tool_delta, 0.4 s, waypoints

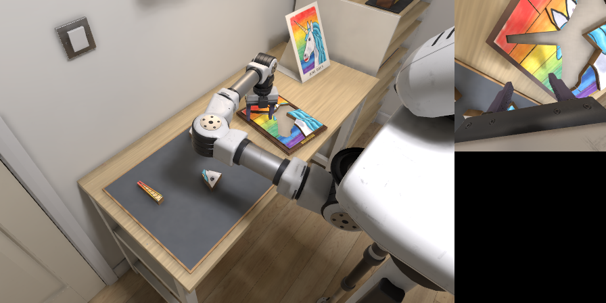R 121 775 874, 0 100 1, 100 0 9, 73. Base. Camera 842, 0 74 67, 100 0 0

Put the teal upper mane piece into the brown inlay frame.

R416437502499499565500 B500500500
